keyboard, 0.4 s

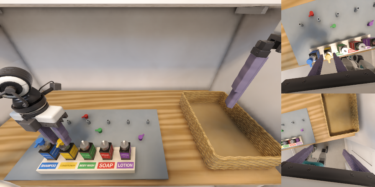R 277 169 169, 0 100 0, 94 0 -34, 128. L -304 395 223, 0 100 0, 100 0 -9, 42. Base. Head 20 37. Camera 562, 0 60 80, 100 0 0

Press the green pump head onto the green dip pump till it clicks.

L> d2 r21 w4 e2
